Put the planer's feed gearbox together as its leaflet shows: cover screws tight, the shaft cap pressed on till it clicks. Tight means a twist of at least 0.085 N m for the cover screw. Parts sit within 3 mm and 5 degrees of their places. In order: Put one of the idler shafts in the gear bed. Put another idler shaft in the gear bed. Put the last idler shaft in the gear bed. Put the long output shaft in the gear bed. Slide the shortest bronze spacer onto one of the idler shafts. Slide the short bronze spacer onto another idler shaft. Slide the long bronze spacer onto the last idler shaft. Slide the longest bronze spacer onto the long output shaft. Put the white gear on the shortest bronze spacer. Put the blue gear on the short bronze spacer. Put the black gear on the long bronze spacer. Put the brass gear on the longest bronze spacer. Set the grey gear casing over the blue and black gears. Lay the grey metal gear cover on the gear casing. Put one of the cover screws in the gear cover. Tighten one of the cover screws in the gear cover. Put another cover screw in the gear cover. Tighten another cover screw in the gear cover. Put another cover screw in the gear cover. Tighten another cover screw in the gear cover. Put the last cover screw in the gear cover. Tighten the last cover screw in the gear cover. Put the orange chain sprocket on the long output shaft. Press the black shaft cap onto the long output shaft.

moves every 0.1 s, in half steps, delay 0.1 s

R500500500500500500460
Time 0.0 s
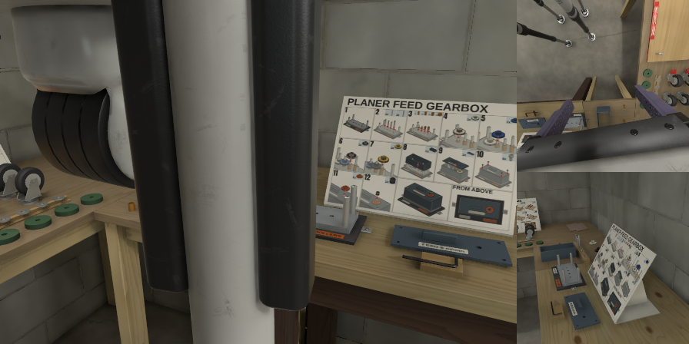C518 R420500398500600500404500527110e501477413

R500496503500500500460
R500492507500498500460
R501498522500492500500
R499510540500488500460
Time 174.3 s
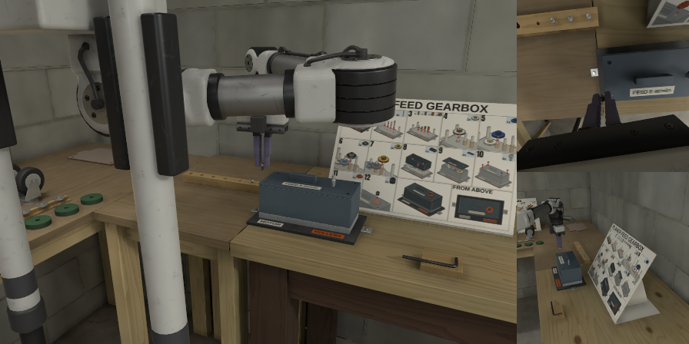C518 R504570472500600501597500477009e536518387

R506508484500476500500
R503506493500490500500
R502504499
hold
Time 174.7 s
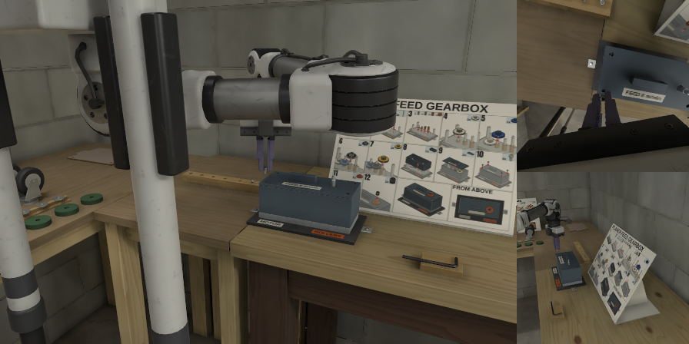C518 R505571467500600501600500499009e534520382

hold
hold
R500510500
R500522500
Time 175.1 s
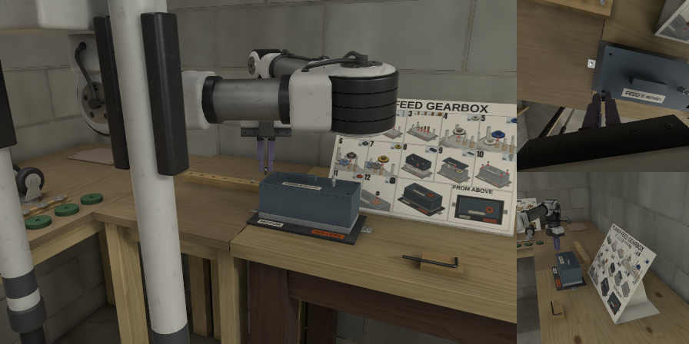C518 R505572467500600501600500499009e534520382

R500524500
R500518500
R500514500
R500510500
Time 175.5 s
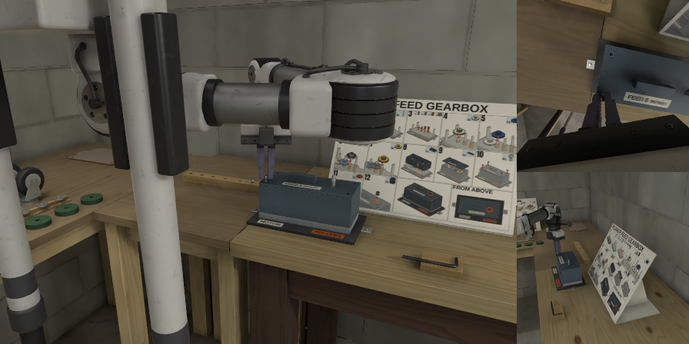C518 R505576467500600500600500499009e534523382

R500508500
R500506500
hold
hold
R502504499498544501500e500492500
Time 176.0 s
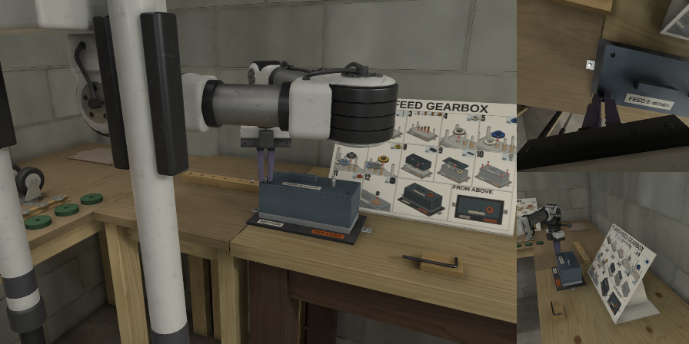C518 R505577467500600501600500499009e534524382

R502504499498588501500
R502504499497606500500
R502504499497608500500e501498502
R502504499498608501500
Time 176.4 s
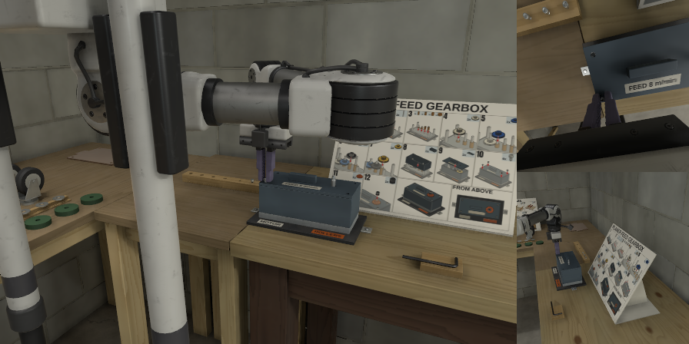C518 R505577467500600500587500450008e534523382

R502504499500608500500e498494501
R502504499497608500500
R502504499497608500500
R502504499498608501500e498492501
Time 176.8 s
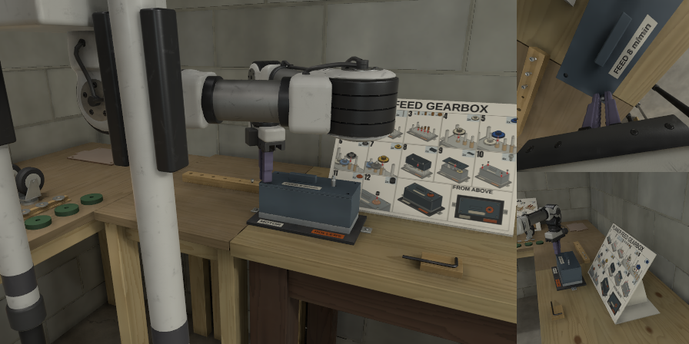C518 R505577467500600500525500403008e534522382

R502504499498608501500
R502504499497608500500
R502504499497608500500e500488500
R502504499500608500500
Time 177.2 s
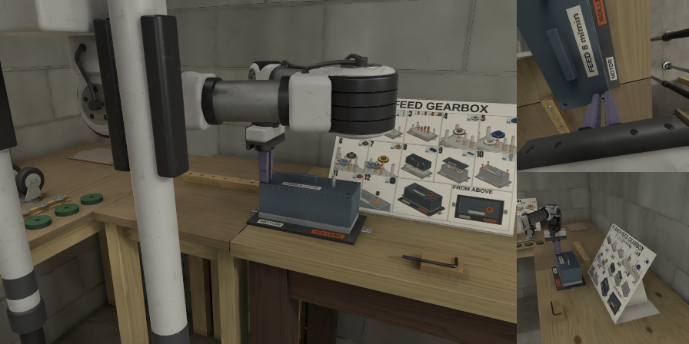C518 R505577467500600500448500415008e534521382

R502504499500608500500
R502504499498608501500
R502504499498608501500e500492503
R502504499497608500500
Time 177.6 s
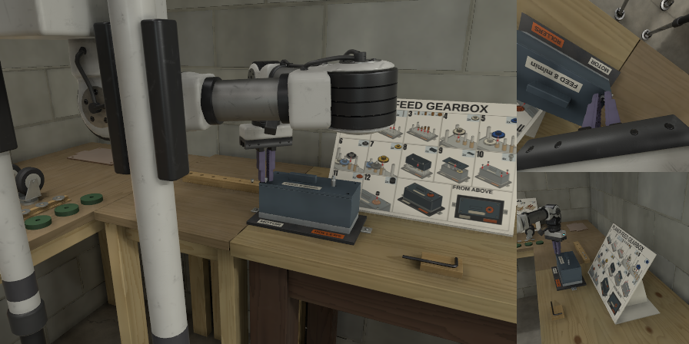C518 R505577467500600501403500478008e534519381

R502504499497608500500
R502504499498608501500e500492500
R502504499498608501500
R502504499498608501500
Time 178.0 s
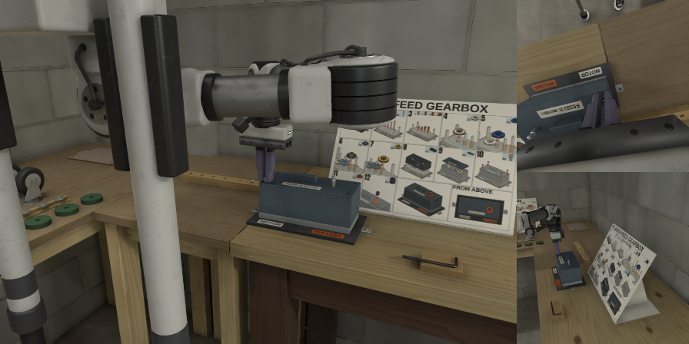C518 R505577467500600500416500554008e534517382

R502504499498608501500e498490501
R502504499498608501500
R502504499499608498500
R502504499499608498500e500492500
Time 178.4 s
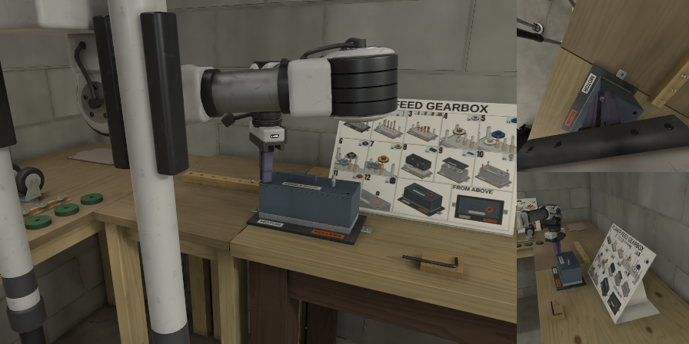C518 R505578468500600500480500598008e534515382

R502504499498608501500
R502504499498608501500e498488501
R502504499498600501514
R502504499499568498508
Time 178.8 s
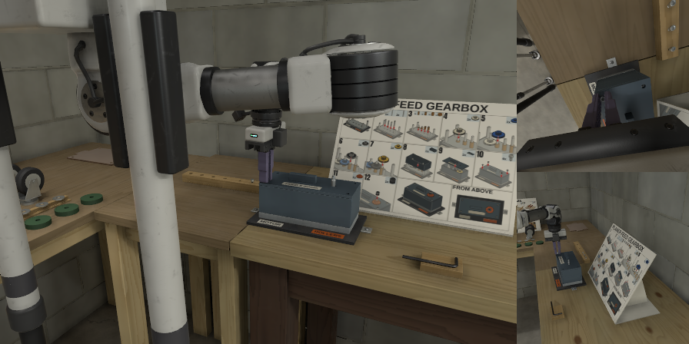C518 R505578468500600500556500583008e534514382

R502504499499532498500
R500506500
R500506500
hold
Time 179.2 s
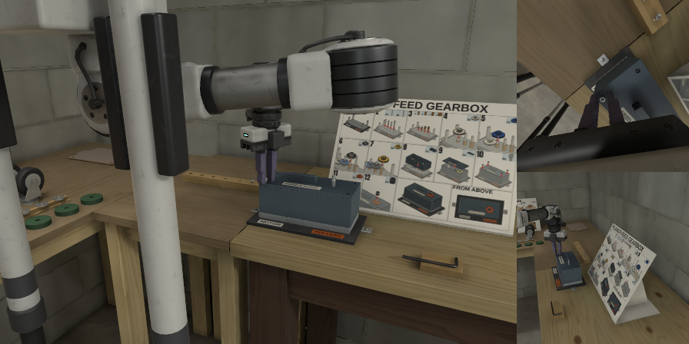C518 R505578467500600500579500561016e534513382

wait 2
R500502500
R500498500501492502500
R500498500501454502500e499500498
R500498500500414500500
